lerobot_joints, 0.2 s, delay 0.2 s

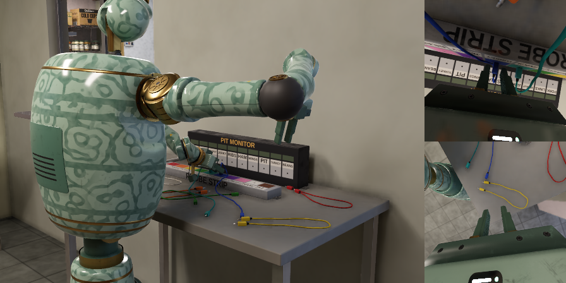R joints 140 87 -119 120 145 -108 -9, 371 -362 1086, 6 28 -96, 98 -21 -1, 25. L joints 84 26 -116 98 30 -81 -46, 598 117 877, 86 2 -52, -2 100 0, 23. Torso joints 328. Base. Camera -683 -1152 1311, 69 70 -18, 71 -70 0
{"right_j1.pos": 140.0, "right_j2.pos": 86.8, "right_j3.pos": -118.7, "right_j4.pos": 119.9, "right_j5.pos": 145.3, "right_j6.pos": -107.9, "right_j7.pos": -8.8, "right_grip.pos": 23, "left_j1.pos": 84.4, "left_j2.pos": 25.7, "left_j3.pos": -115.6, "left_j4.pos": 98.2, "left_j5.pos": 30.1, "left_j6.pos": -81.4, "left_j7.pos": -45.6, "left_grip.pos": 21, "t1.pos": 328.5, "forward.pos": 0.0, "left.pos": 0.0, "turn_left.pos": 0.0}

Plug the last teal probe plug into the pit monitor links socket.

{"right_j1.pos": 140.0, "right_j2.pos": 86.8, "right_j3.pos": -118.7, "right_j4.pos": 119.9, "right_j5.pos": 145.4, "right_j6.pos": -108.0, "right_j7.pos": -8.8, "right_grip.pos": 23, "left_j1.pos": 91.1, "left_j2.pos": 31.4, "left_j3.pos": -111.7, "left_j4.pos": 114.5, "left_j5.pos": 47.0, "left_j6.pos": -89.3, "left_j7.pos": -45.3, "left_grip.pos": 21, "t1.pos": 328.0, "forward.pos": 0.0, "left.pos": 0.0, "turn_left.pos": 0.0}
